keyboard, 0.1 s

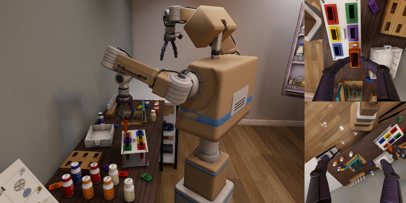R 103 170 1257, -2 100 1, -67 0 -75, 126, tips 0 -74 146, 0 74 147. L -158 483 1034, 0 100 0, -99 0 -11, 19, tips 0 17 146, 0 -18 147. Base. Camera 683, 0 35 94, 100 1 0

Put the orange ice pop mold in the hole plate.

L> d1 f9 w1 x15
